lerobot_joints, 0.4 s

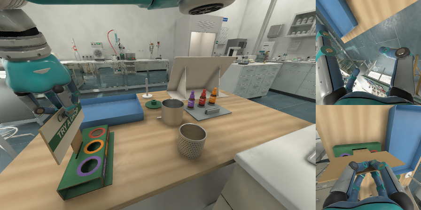R joints 93 11 -79 81 -104 83 -39, 446 75 167, 27 0 -96, 60 -78 17, 1, tips 0 -6 122, 6 0 123, 0 8 122, -9 0 122. L joints 59 95 -70 135 -127 48 -97, 438 346 195, 61 -12 -78, -78 -21 -58, 66, tips 0 40 120, 96 0 109, 0 -40 120, -95 0 110. Torso joints 520. Base. Head -24 27. Camera 160 -37 293, 81 -36 -45, -41 -91 0
{"right_j1.pos": 92.7, "right_j2.pos": 10.8, "right_j3.pos": -79.3, "right_j4.pos": 80.9, "right_j5.pos": -104.2, "right_j6.pos": 83.2, "right_j7.pos": -38.9, "right_grip.pos": 1, "right_thumb_x.pos": 0.0, "right_thumb_y.pos": -5.8, "right_thumb_z.pos": 122.4, "right_index_x.pos": 6.5, "right_index_y.pos": 0.0, "right_index_z.pos": 122.9, "right_middle_x.pos": 0.0, "right_middle_y.pos": 8.3, "right_middle_z.pos": 122.5, "right_ring_x.pos": -8.8, "right_ring_y.pos": 0.0, "right_ring_z.pos": 121.9, "left_j1.pos": 59.2, "left_j2.pos": 95.4, "left_j3.pos": -70.0, "left_j4.pos": 135.1, "left_j5.pos": -127.3, "left_j6.pos": 48.2, "left_j7.pos": -97.4, "left_grip.pos": 53, "left_thumb_x.pos": 0.0, "left_thumb_y.pos": 39.6, "left_thumb_z.pos": 119.9, "left_index_x.pos": 96.0, "left_index_y.pos": 0.0, "left_index_z.pos": 108.7, "left_middle_x.pos": 0.0, "left_middle_y.pos": -40.3, "left_middle_z.pos": 120.1, "left_ring_x.pos": -95.2, "left_ring_y.pos": 0.0, "left_ring_z.pos": 109.5, "t1.pos": 519.8, "forward.pos": 0.0, "left.pos": 0.0, "turn_left.pos": 0.0, "pan.pos": -24.1, "tilt.pos": 27.0}

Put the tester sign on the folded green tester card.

{"right_j1.pos": 92.9, "right_j2.pos": 9.3, "right_j3.pos": -79.9, "right_j4.pos": 79.6, "right_j5.pos": -104.4, "right_j6.pos": 83.5, "right_j7.pos": -38.8, "right_grip.pos": 0, "right_thumb_x.pos": 1.0, "right_thumb_y.pos": 16.2, "right_thumb_z.pos": 106.4, "right_index_x.pos": -20.5, "right_index_y.pos": -2.0, "right_index_z.pos": 101.9, "right_middle_x.pos": 3.0, "right_middle_y.pos": -19.7, "right_middle_z.pos": 100.4, "right_ring_x.pos": 17.2, "right_ring_y.pos": -2.0, "right_ring_z.pos": 101.9, "left_j1.pos": 59.2, "left_j2.pos": 95.3, "left_j3.pos": -70.0, "left_j4.pos": 135.1, "left_j5.pos": -127.3, "left_j6.pos": 48.3, "left_j7.pos": -97.4, "left_grip.pos": 53, "left_thumb_x.pos": 0.0, "left_thumb_y.pos": 39.0, "left_thumb_z.pos": 119.5, "left_index_x.pos": 95.9, "left_index_y.pos": 0.0, "left_index_z.pos": 108.8, "left_middle_x.pos": 0.0, "left_middle_y.pos": -40.4, "left_middle_z.pos": 120.4, "left_ring_x.pos": -97.1, "left_ring_y.pos": 0.0, "left_ring_z.pos": 107.4, "t1.pos": 519.8, "forward.pos": 0.1, "left.pos": 0.0, "turn_left.pos": 0.0, "pan.pos": -24.1, "tilt.pos": 27.0}
